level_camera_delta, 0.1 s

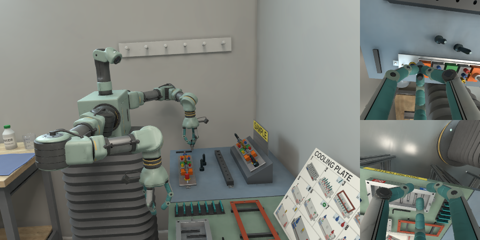R -108 517 867, 0 100 0, 29 0 96, 30, tips 0 -22 147, 20 12 147, -20 12 147. L 38 532 1565, 1 100 0, 61 -1 -79, 7, tips 0 11 146, 10 -6 146, -10 -5 146. Base. Camera 1502, -1 25 97, 100 6 0

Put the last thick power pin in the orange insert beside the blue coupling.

R500500500500500500501i500500500m501500500 L458519479500512501493t500490495i487507492m513507492 B500500500
